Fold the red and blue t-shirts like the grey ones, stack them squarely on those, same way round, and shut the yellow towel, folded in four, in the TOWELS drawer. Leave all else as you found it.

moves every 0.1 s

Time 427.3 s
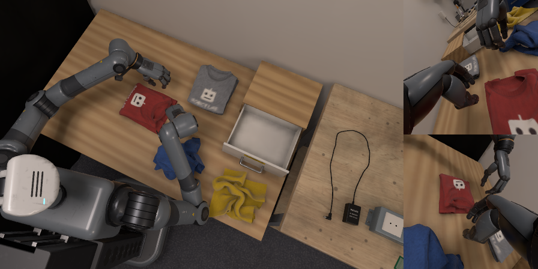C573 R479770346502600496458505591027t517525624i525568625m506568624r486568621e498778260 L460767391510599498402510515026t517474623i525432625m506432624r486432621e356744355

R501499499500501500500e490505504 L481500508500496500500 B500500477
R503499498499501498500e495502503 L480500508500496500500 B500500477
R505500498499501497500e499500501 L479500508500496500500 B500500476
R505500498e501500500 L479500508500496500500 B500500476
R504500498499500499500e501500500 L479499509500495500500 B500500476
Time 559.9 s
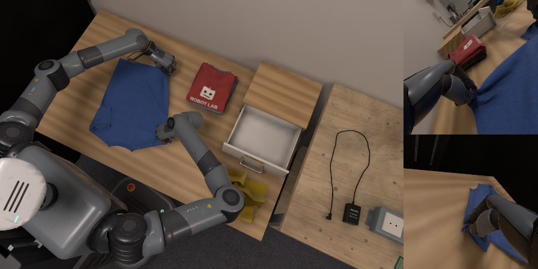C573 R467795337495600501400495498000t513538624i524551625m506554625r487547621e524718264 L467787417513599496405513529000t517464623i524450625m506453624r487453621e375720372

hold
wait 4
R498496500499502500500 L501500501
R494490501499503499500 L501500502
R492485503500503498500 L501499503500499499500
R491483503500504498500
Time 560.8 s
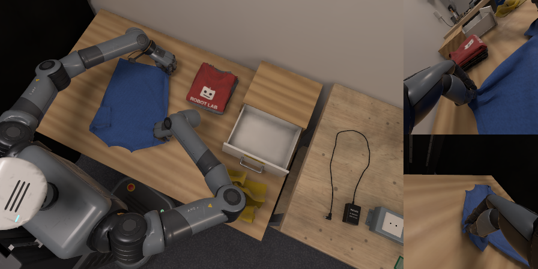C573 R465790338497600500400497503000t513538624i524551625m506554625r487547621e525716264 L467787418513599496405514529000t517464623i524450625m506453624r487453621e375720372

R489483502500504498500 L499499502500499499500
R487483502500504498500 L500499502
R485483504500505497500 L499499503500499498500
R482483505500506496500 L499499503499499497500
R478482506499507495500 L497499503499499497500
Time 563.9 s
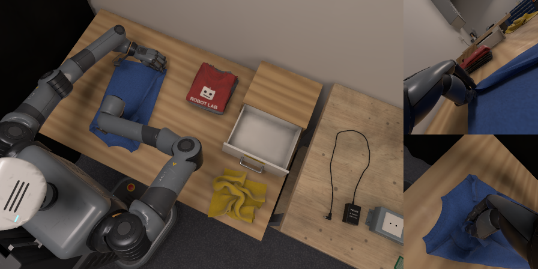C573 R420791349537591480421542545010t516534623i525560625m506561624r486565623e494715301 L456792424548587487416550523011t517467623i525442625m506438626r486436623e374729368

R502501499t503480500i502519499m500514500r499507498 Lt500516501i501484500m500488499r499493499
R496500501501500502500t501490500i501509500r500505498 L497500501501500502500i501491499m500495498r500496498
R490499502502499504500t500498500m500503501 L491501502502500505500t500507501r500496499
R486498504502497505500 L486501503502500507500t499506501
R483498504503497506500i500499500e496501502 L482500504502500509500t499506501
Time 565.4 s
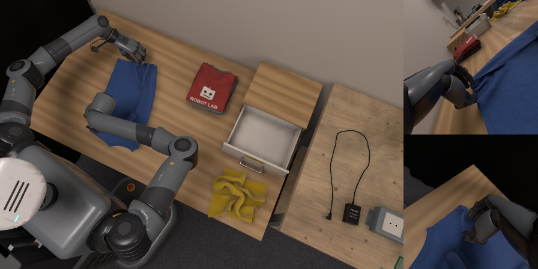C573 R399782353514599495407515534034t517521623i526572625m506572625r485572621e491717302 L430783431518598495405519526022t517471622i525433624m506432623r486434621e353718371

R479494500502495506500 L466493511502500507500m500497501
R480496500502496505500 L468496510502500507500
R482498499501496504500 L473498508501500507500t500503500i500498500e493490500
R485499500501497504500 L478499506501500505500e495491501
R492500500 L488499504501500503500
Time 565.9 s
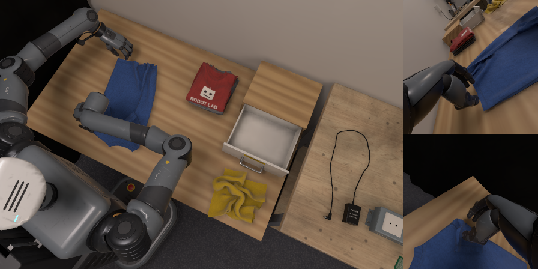C573 R388780353505600499404505526034t517521623i526572625m506572625r485572621e486719304 L412781436506600499404506526032t517477624i526429625m506429624r485429621e347713371

L497500501
hold
hold
L509500499501500502500
L518500497501500504500
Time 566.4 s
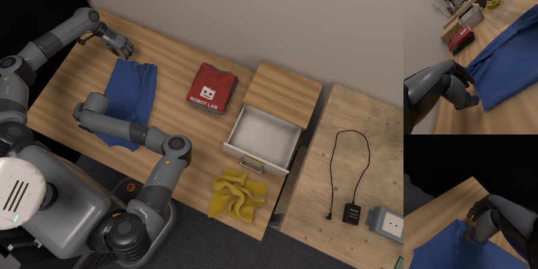C573 R388780353505600499404505526034t517521623i526572625m506572625r485572621e486719304 L414781436504600499404504526032t517477623i526429625m506429624r485429621e348712372

L525501496501500505500
L528501495502500507500
L530503493503500508500
L532504493503500508500
L534506491503500509500
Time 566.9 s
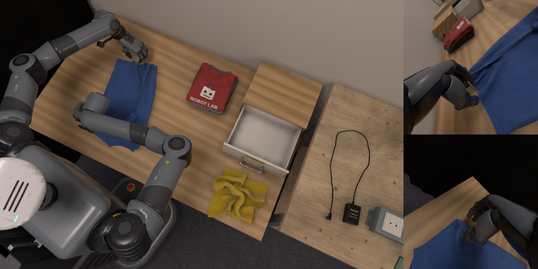C573 R388780353505600499404505526034t517521623i526572625m506572625r485572621e486719304 L430783433489599503404489526032t517477623i526429625m506429624r485429621e358713374

L532509490503500509500
L526513491502501508500
L518516493502501506500
R499500500 L509518496
L503518498e508505499
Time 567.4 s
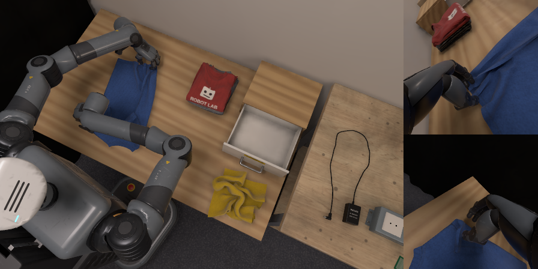C573 R388780353505600499404505526034t517521623i526572625m506572625r485572621e486719304 L441790430478597506406477526032t517477623i526429625m506429624r485429621e370716374

L504512498
L507504498
L511504497
L514504496i500495501
L515503496i501494501
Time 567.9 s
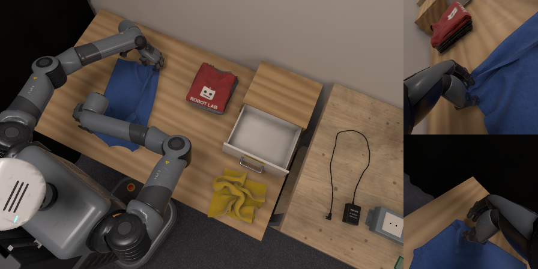C573 R388780353505600499404505526034t517521623i526572625m506572625r485572621e486719304 L446792428479598506406478526029t517477623i525434624m506430624r485429621e374716374

L516503495i501492501m500498501
L515503495
L514503495i501492502m500497501
L512503496i501492502
L509502497i501491502
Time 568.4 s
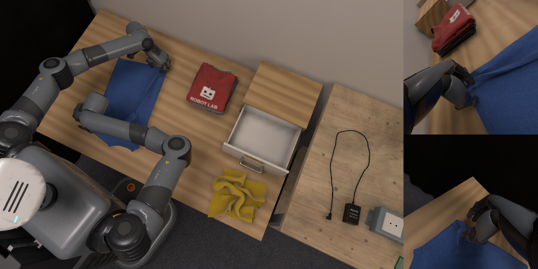C573 R388780352505600499404505526034t517521623i526572625m506572625r485572621e486719304 L453792426479598506406478526031t517477623i526431624m506429625r485429621e380717373

L504493498
L500484499
L493481501499499499500m500501500
L486484501499499496500i500503499
L471488504498500494500i500505499e465494503
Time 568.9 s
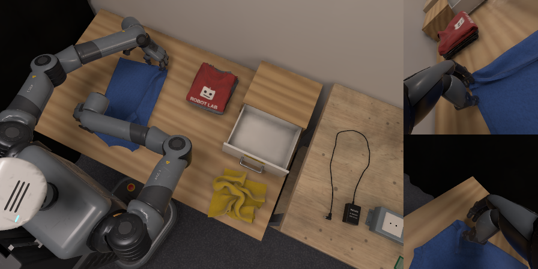C573 R388780353505600499404505526034t517521623i526572625m506572625r485572621e486719304 L450785426482598505405482526034t517477623i526425625m506428625r485429621e374715374

L458491507498500493500i500505499e458494502
R499500500 L451495510497500492500e456496497
L450497510497500492500
L455499510498500493500
L460501510498500493500
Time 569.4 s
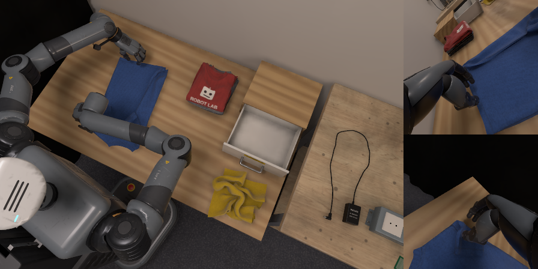C573 R388780353505600499404505526034t517521623i526572625m506572625r485572621e486719304 L425783431496600502404496526032t517477623i526429625m506428625r485429621e352713373

R501500500 L464503510498500494500
R501500500 L468504509498500495500
L473505508498500496500
L478505506498500497500
L487503504
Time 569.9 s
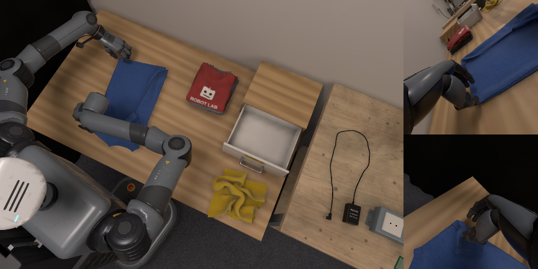C573 R388780353505600499404505526034t517521623i526572625m506572625r485572621e486719304 L410785435505600499404505526032t517477623i526429625m506428625r485429621e346714370

L496501501500500500500
hold
hold
R497504501 L502501501
R494508503 L503504503
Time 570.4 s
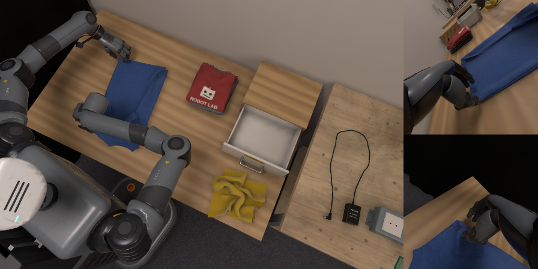C573 R387781353505600499404505526034t517521623i526572625m506572625r485572621e485720304 L410785436505600499404505526032t517477623i526429625m506428625r485429621e346715370

R493511504500500499500 L504506503
R494514504 L503508503
R495516503 L502510502
R497517501500500499500 L502511501
R498517500 L501511500
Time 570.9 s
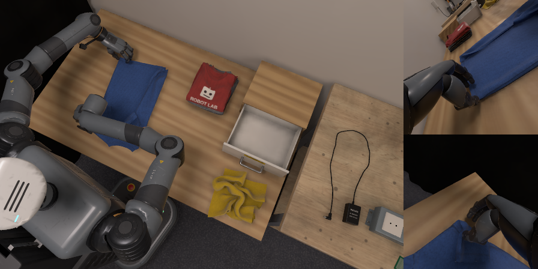C573 R384790355507600498404507526034t517521623i526572625m506572625r485572621e480723305 L411791437505600498404505526032t517477623i526429625m506428625r485429621e351717371

R499516500500500499500 L500510500
R500514500 L500509500
R500511500500500499500 L501508500
R500506500 L500505500
hold
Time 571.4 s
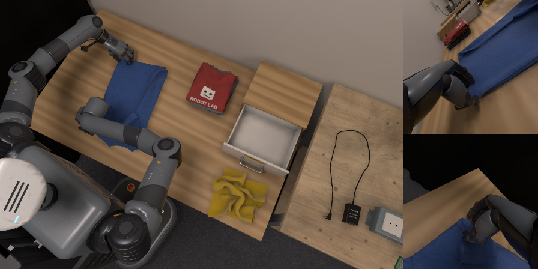C573 R384795355508600498404508526034t517521623i526572625m506572625r485572621e477725304 L411794437505600499404505526032t517477623i526429625m506429625r485429621e354719371

hold
R501501500t500503500i500498500m500497500r500498500 Lt500498500i500502500m500504499r500502500
Rt500505500i500495500m500495500r500496500 Lt500496500i500504500m500506500r500504500
R502501500m500494500r500496500 L501502499i500504500r500504500
R502501500t500504500i500495500m500494500r500496500 L502502499t500496500i500504500m500505500r500504500
R502501500500500501500t500504500i500495500m500494500r500496500 L502502499t500496500i500505500m500505500r500504500
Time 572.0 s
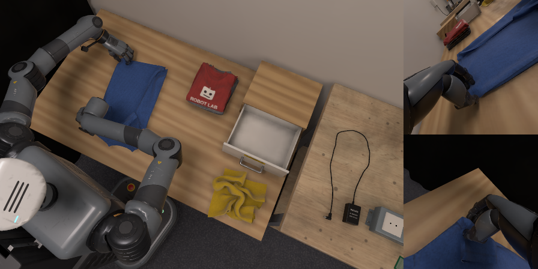C573 R385795354508600498404508526024t517526624i525567625m506566625r486568621e478725304 L411794437504600499404505526025t517475623i525433625m506434625r486433621e354719371

R502501499t500504500i500495500m500494500r500496500 L502502499t500496500m500505500r500504500
R502501500t500504500i500495500m500494500r500496500 L502502499t500495500i500505500m500505500r500504500e501498501
R502501500t500505500i500495500m500494500r500496500 L502502499t500495500i500505500m500505500r500504500e501498501
Rt500505500i500495500m500494500r500496500 Lt500495500i500505500m500505500r500504500e501499501
R501501500500500501500t500505500i499494500m500494500r500496500 L501502500t500495500i500505500m500505500r500504500
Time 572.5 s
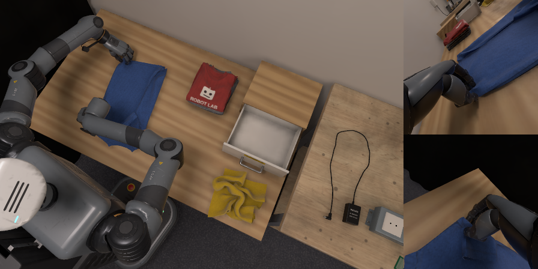C573 R386795354507600498404508526011t517531624i525560625m506557625r486562621e479725303 L412794437505600499404505526013t517470624i525440625m506442625r486440621e354718371

Rt500506500i499494500m500494500r500496500 Lt500494500i499505500m500505500r500504500
Rt500507499i499494499m500493499r500496500 Lt500494500i499505500m500505500r500505500
Rt500505499i499493499m500494499r500496500 Lt500494500i499506500m500506500r500505500
Rt500502499i499494499r500496500 Lt500493500i499506500m500506500r500505500
Ri499494499r500496500 Lt500492499i499507498m500505499r500505500
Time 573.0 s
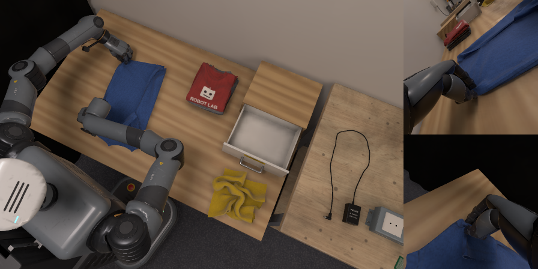C573 R386795354507600498404507526002t516533624i524552625m506551626r487556621e479725303 L413794437505600499404505526002t517466625i524446626m506449626r487447621e354718371

Rt501509498i500497499m500496498r501493500 Lt501490497i499507498r501506500
Rt502520494i499492496m500493496r501493500 Lt502478492i499513495m500508496
Rt504530488i499486493m500490494 Lt504468487i498518493m500511495
R501500501t504531487i499484492 Lt504466485i498519492m500511494
R502496500501500502500 L500499500500500502500
